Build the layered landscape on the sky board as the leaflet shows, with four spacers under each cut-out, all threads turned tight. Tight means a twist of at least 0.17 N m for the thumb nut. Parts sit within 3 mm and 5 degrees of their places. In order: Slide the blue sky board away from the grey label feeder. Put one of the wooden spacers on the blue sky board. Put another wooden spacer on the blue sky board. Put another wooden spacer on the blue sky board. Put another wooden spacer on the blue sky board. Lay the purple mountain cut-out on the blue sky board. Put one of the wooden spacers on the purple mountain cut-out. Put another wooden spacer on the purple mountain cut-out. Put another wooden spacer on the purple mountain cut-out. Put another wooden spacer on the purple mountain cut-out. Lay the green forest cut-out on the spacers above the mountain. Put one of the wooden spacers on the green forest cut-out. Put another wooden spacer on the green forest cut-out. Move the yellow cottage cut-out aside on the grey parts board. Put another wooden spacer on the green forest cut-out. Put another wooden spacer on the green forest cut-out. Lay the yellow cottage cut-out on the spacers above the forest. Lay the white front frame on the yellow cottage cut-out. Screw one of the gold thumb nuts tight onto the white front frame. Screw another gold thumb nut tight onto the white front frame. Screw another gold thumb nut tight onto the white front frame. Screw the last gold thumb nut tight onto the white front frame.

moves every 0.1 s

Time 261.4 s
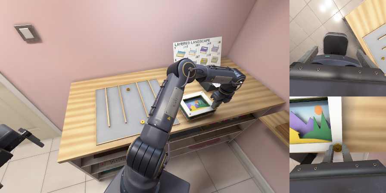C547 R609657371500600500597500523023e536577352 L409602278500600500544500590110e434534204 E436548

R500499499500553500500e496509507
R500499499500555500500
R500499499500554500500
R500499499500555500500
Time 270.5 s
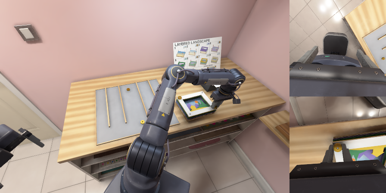C547 R609657371500600500403500476023e532589360 L409603278500600500544500590110e434534204 E436548

hold
hold
hold
hold
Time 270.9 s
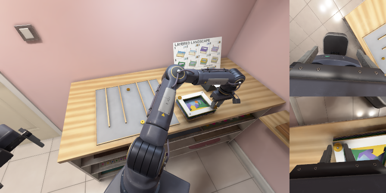C547 R609657371500600500403500477033e532589360 L409603278500600500544500590110e434534204 E436548

R500493498
R499486498
R495477498500499500500e494491499
R488474497500496500500
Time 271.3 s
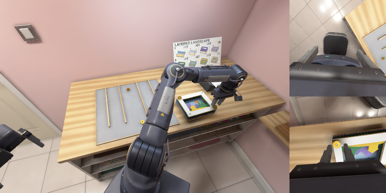C547 R607650371500600500403500475033e531587359 L409603278500600500544500590110e434534204 E436548

R480481495500490500500
R473492494500484500500
R468497494500482500500
R467498494500482500500
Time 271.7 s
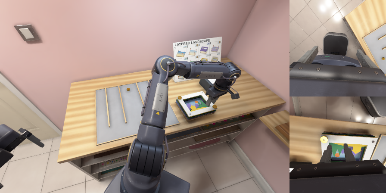C547 R595647369500600501411501454033e520578359 L409603278500600500544500590110e434534204 E436548

R466499493500481500500e469483497
R466500492499482500500e470484496
R466499492499482501500e471482493
R467499493500482501500e473481490
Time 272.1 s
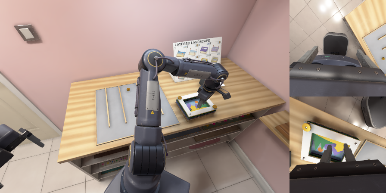C547 R581647366500600500428500431033e507570357 L409603278500600500544500590110e434534204 E436548

R466500493500482500500e473482488
R466499493500482500500
R465499492500482500500
R467499492499482501500
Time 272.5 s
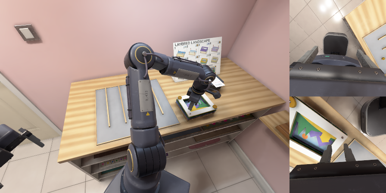C547 R567647364501600501446501416033e495561350 L409603278500600500544500590110e434534204 E436548

R466499493499482501500
R467499493500482500500e476486482
R466499493500482500500
R466499493500482500500
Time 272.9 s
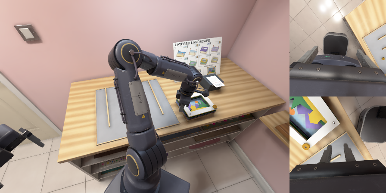C547 R552647361500600500472500404033e484554342 L409603278500600500544500590110e434534204 E436548

R467500493500483501500
R466500492500482501500
R466499492500482500500
R465499493500481500500
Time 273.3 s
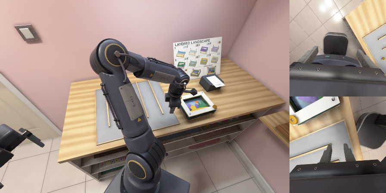C547 R535647358500600501502501400033e475549332 L409603278500600500544500590110e434534204 E436548

R466499493500482500500
R467499492500482500500e475499478
R466499492499482500500
R466500493499482501500
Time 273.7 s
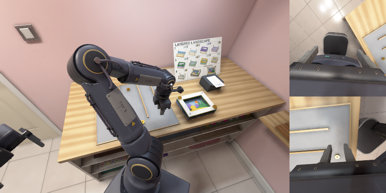C547 R520647355500600500530500405033e463549322 L409603278500600500544500590110e435534204 E436548

R467500493500482501500
R468500493500482500500
R470503493500482500500
R472506494500482501500
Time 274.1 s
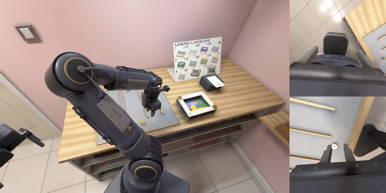C547 R507648353500600500555500417033e456548311 L409603278500600500544500590110e435534204 E436548

R477510495500485501500
R480516495500488500500
R485524496500493500500
R488530497e502504514
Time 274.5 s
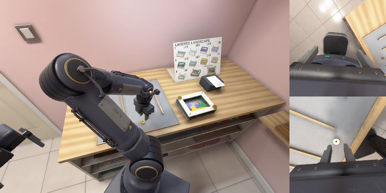C547 R498657352500600500567500426033e456547309 L409603278500600500544500590110e435534204 E436548

R494525498e502505516
R498517499e503503513
R500507499e503501507
Re501500502
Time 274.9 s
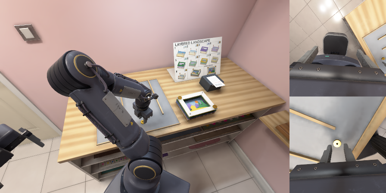C547 R497663351500600500567500426033e457549314 L409603278500600500544500590110e435534204 E436548

hold
hold
R501504500
R501508500
R501511500
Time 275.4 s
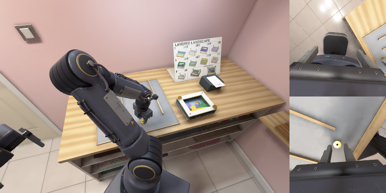C547 R497665352500600500567500426033e457549316 L409603278500600500544500590110e435534204 E436548

R501513500
R500512500
R500508500
R501504499
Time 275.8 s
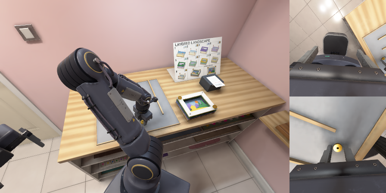C547 R497670352500600500567500426033e459551321 L409603278500600500544500590110e435534204 E436548

hold
hold
R500499499501500500467
hold
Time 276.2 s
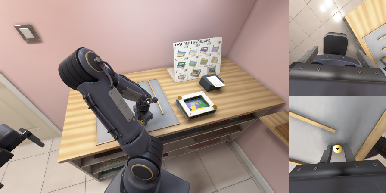C547 R497671352500600500567500426033e459551321 L409603278500600500544500590110e435534204 E436548

hold
hold
hold
hold
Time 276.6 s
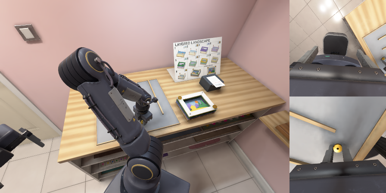C547 R497671352500600500567500426023e459551321 L409603278500600500544500590110e435534204 E436548

hold
hold
R501492499
R501483499
R500470499e491494474
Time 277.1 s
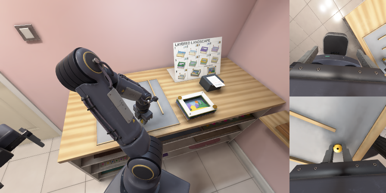C547 R497667352500600501567500426023e459549318 L409603278500600500544500590110e435534204 E436548

R502460500500499500500e489494467
R510459500500497500500e497493474
R520466500499495500500e506492487
R520479501499490500500e513492498
